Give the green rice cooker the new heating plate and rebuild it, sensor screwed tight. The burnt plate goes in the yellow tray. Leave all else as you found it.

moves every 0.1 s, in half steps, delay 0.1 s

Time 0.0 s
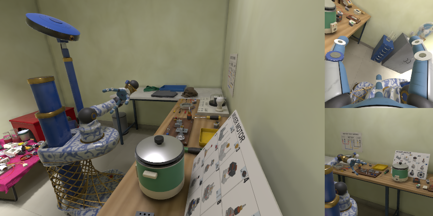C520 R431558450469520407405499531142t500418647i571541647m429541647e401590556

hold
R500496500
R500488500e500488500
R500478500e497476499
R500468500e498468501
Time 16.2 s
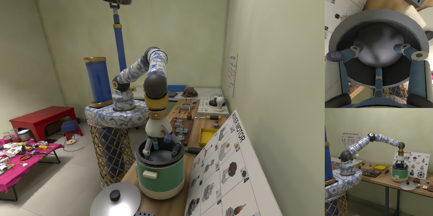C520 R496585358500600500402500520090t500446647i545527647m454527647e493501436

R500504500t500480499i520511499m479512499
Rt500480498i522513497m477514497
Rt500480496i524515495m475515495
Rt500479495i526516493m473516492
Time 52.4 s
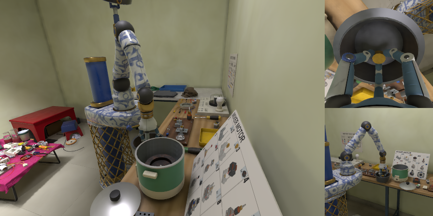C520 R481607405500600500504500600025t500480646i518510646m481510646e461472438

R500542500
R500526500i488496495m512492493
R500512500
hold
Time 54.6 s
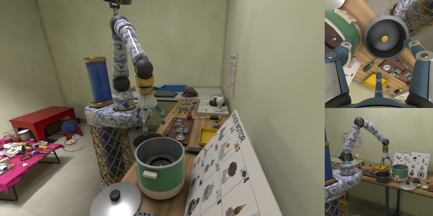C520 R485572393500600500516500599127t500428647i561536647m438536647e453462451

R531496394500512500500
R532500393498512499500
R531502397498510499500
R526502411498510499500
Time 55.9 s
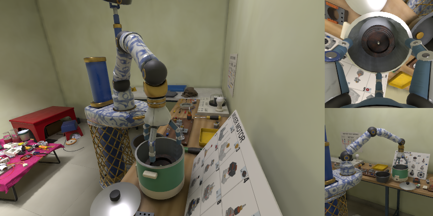C520 R496574358500600500529500596128t500428647i563536646m438536647e463483427

hold
R500520500
R500544500
R500564500
R500572500
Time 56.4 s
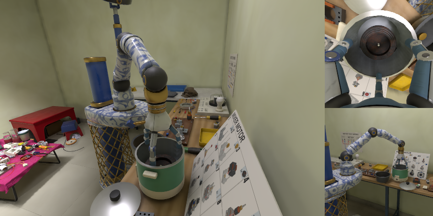C520 R496582358500600500528500596128t500428647i563536646m438536647e464486425

R500568500
R500556500m500500499
R498540499
R498526499
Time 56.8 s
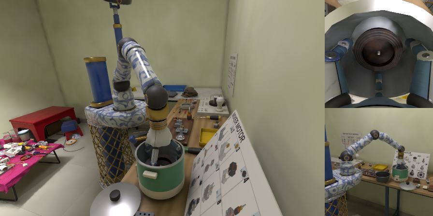C520 R496595358500600500528500596128t500428647i563536646m438536647e466491422

R500510500
hold
R500500500
R500500500
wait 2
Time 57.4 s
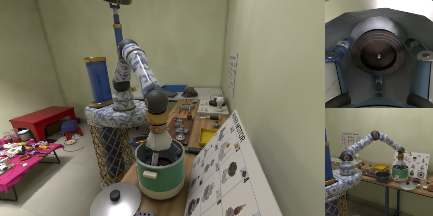C520 R496596358500600500528500596128t500428647i563536646m438536646e466492421

R500500500t500506500i495497500m505497500
R500502500t500511500i490494500m510494500
Rt500511500i490494500
Rt500501501i497498502m505497502
Rt500506502i490494503m512493503
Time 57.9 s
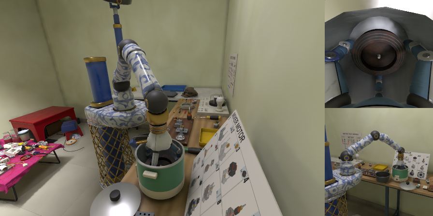C520 R496597358500600500528500596120t500432646i559534646m441534646e466492421

R500496500t500513502i482489502m519488502
R500486500
R500470500
R500440500
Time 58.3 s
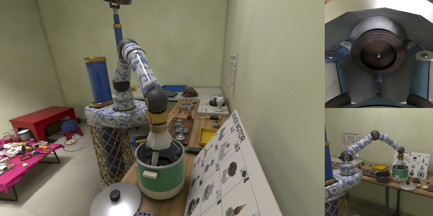C520 R496594358500600500528500596118t500432647i558533647m442533647e466490422

R500414500
R500402500i483491501m518490501
R504402505
R517418514500498500500
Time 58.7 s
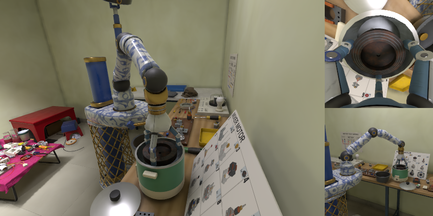C520 R496574358500600500529500596118t500432647i557533647m442533647e463483427

R534440529e514478529
R554466545502496501500
R569484561500494500500
R578494570500494500500
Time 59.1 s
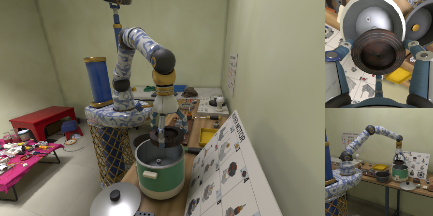C520 R507566368500600500526500597118t500432647i557533647m442533647e467478434

R583498573500492500500
R584506572502492501500
R584512572501494498500
R581522572501494498500
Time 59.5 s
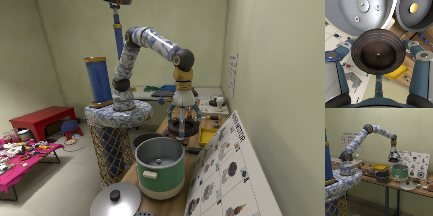C520 R525568383500600500521500598117t500432647i557533647m442533647e474477441

R579530571500494500500
R579538568500494500500
R576540566501494498500
R575542568501494498500
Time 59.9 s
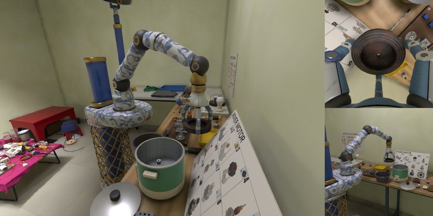C520 R542576398500600500516500599117t500432647i557533647m442533647e483481444

R577542567500492500500
R577542567500492500500e553536525
R576542566501494498500
R576542566500494497500
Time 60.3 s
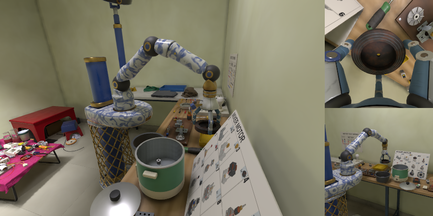C520 R559585413499600501511499599117t500432647i557533647m442533647e494490449

R574546565498494499500i484490501
R567556557500496500500
R555566547501496498500
R534566529
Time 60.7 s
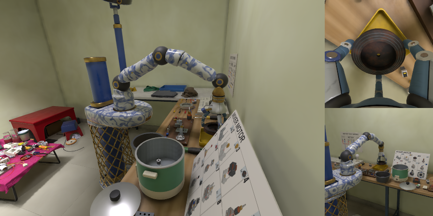C520 R574598426499600501508499600117t500432647i558533647m442533647e505502453

R516560516
R505544506
R500528500
R500510497
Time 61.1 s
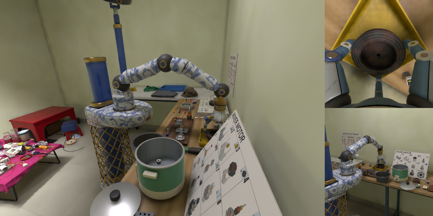C520 R576609428500600501507499600117t500432647i558533647m442533647e508509453

R498502499
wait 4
R500496500
R498496499
R498496499
hold
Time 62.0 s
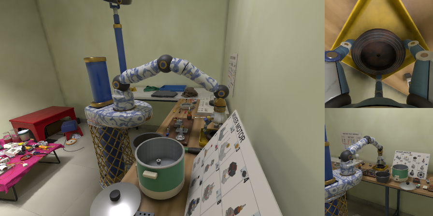C520 R576609427500600501507499600117t500432647i558533647m442533647e508509453

hold
Rt500510501i488492501m513492501
Rt500503501i496497501m504497501
Rt500499500i501500500m499500500
R499494502t500499500i501501500m499501500
R499482502499498502500t500499500i501501500m499501500
R499468509t500498500i502501500m498501500
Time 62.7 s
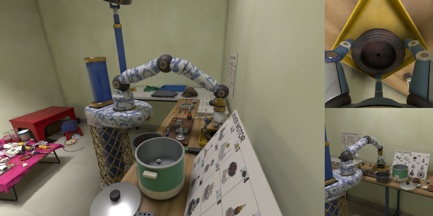C520 R576608428500600501507499600121t500430647i559533647m441534647e507508453

R497452525500496500500t500494500i505503500m495503500
R493440544500492500500t500493500i506504500m494504500
R490442569500486500500m495503500
R489450588500482500500i503502500
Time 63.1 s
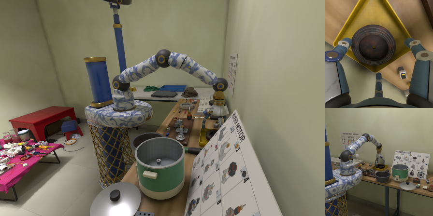C520 R575597434500600500502500600135t500423647i565537647m435537647e504497458

R488454597500482500500m499501500
R487456598502482501500t500501500
R487458601502480501500
R487462601502480501500e484462550
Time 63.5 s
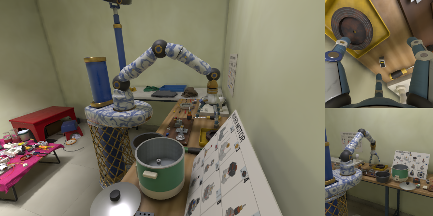C520 R572588456501600500488500599138t500423647i567538647m433538647e500486468

R487468601499482502500
R487476604499482502500
R486486606502482501500
R486492606502482501500
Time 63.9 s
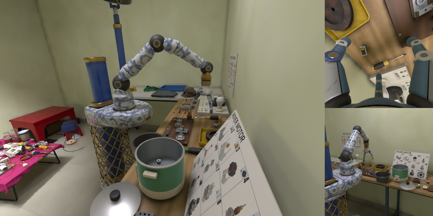C520 R569582478500600499474501597138t500423647i567538647m433539647e497480479

R486496606502482501500
R486498606500482500500
R486502606500482500500
R486504606502480501500
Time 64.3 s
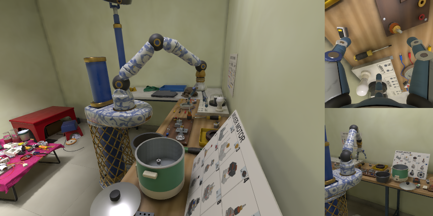C520 R566581501500600499461501592138t500423647i567538647m433539647e496479488

R486510606502482501500
R486516606500482500500
R488522604500482500500
R489530602501482498500
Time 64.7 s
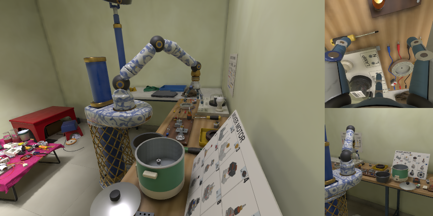C520 R563584524500600499449500586138t500423647i567538647m433539647e498483498

R487534601501482498500
R485534600500480500500
R487536601502480501500
R488536600503482500500
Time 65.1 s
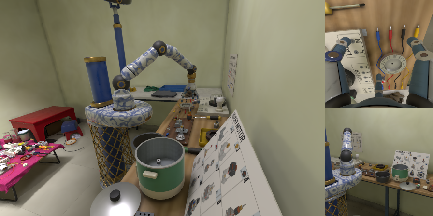C520 R561591546499600499437500578138t500423647i567538647m433539647e501491509

R488536597501484498500
R489534588501484498500e503548558
R492534573501486498500
R492532556501490498500
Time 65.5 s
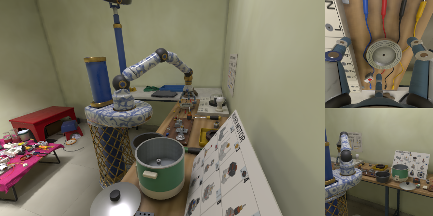C520 R558599567500600500428500569138t500423647i567538647m433539647e502501521

R496526534
R498520516500498500500
R499512504500498500500
R500504500
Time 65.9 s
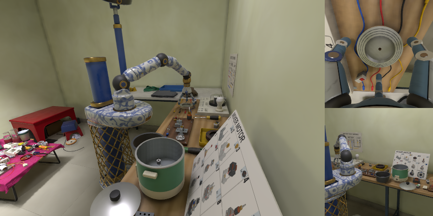C520 R557604573500600499425500567138t500423647i567538647m433539647e503506525

hold
hold
hold
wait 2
R498514496t500505500i496498500m504497500
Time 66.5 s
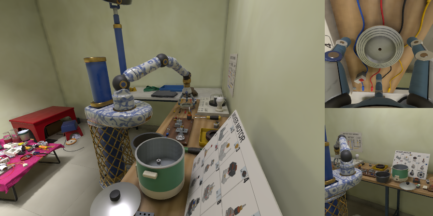C520 R557605573500600500425500566138t500423647i567538647m433539647e503506524

R495528494t500511500i491495500m509495500
R495528494t500511499i491495499m510494499
R496518495t500508499i491495499m509495499
R497510498t500498501i498499501m501500501
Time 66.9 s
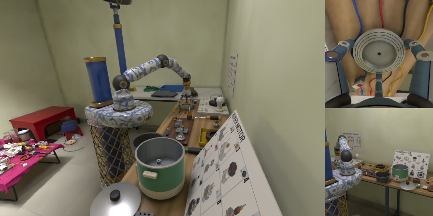C520 R556610572500600500425500566120t500433646i559535646m441534646e503508524

R498506499t500502502i492495503m509496503
Rt500508503i485491503m517491503
Rt500511502i483489502m519489502
Ri483491501m517490501
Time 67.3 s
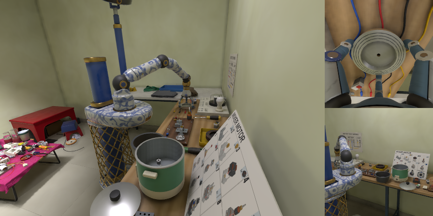C520 R556610572500600500425500566118t500432648i558533648m442533647e504508524

R500498500
R500486500
R498470499
R495444497
